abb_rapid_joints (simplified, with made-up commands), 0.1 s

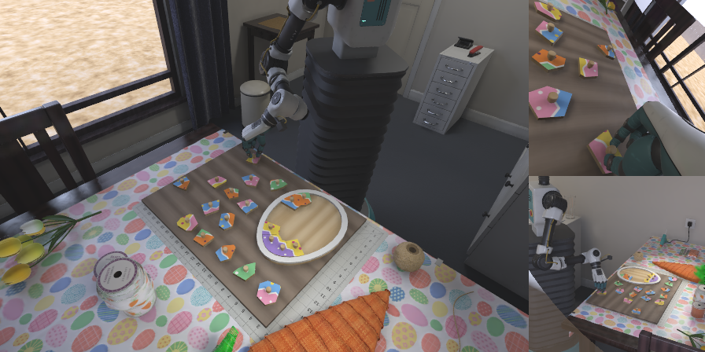R joints -28 20 119 -19 -95 100, 209 -409 42, 1 0 -100, -3 -100 0, 2, tips 15 33 125, 16 57 126, 7 44 72, -10 40 64, -21 39 58. Torso joints 395. Base. Camera 1073 -476 723, -73 9 -67, 12 99 0
MoveAbsJ [-28.3,19.6,118.5,-19.5,-94.8,100.0], v10, fine, tool0;
g_MoveTo 2.3;
Set_thumb [15.3,33.3,124.6];
Set_index [16.0,57.3,125.6];
Set_middle [6.6,43.9,71.9];
Set_ring [-9.7,40.0,64.2];
Set_little [-21.1,39.2,57.7];
Set_torso [394.9];
Set_base [0.0,0.0,0.0];

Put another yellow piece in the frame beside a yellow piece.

MoveAbsJ [-27.2,21.0,122.3,-18.1,-99.2,97.8], v200, fine, tool0;
g_MoveTo 0.0;
Set_thumb [15.9,37.2,123.6];
Set_index [16.6,53.1,124.4];
Set_middle [6.4,43.9,70.1];
Set_ring [-9.8,40.0,62.3];
Set_little [-20.9,39.1,57.4];
Set_base [0.1,0.0,0.0];
